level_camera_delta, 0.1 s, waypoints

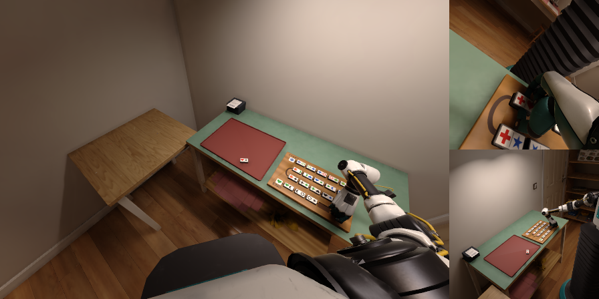R 514 718 230, 0 100 -2, -60 -2 -80, 13, tips 17 27 106, 18 66 108, 6 45 63, -10 43 56, -22 42 51. Base. Camera 744, 0 75 66, 100 0 0

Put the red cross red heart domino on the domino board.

R501506500500500500487t500505497i501494497m500499500r500500500l500500500 B499500500
